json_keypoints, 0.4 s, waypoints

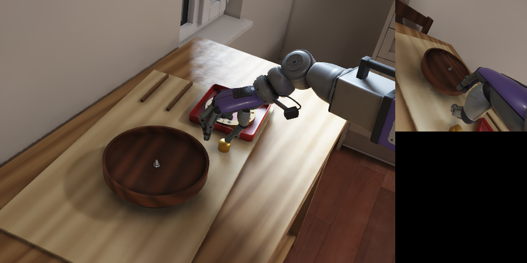R 641 -272 878, 20 4 -98, 94 26 20, 35, tips 15 23 122, 23 73 123, 6 73 123, -9 32 77, -18 32 67. Base. Camera 572 487 1484, 12 -77 -62, -97 -23 10
{"arm": {"points": [617.2, -277.2, 995.3, 615.1, -279.7, 872.2, 667.3, -265.1, 883.5], "thumb": [15.4, 22.6, 122.1], "index": [23.3, 72.7, 123.4], "middle": [5.9, 73.2, 122.7], "ring": [-8.7, 31.6, 76.6], "little": [-18.1, 32.2, 67.4]}, "base": [0.0, 0.0, 0.000]}

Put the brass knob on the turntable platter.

{"arm": {"points": [629.1, -336.6, 979.6, 600.4, -344.5, 859.5, 658.9, -328.8, 859.8], "thumb": [15.4, 19.6, 122.1], "index": [23.3, 74.4, 123.0], "middle": [5.9, 74.6, 122.6], "ring": [-8.6, 31.7, 77.0], "little": [-18.1, 32.2, 70.4]}}
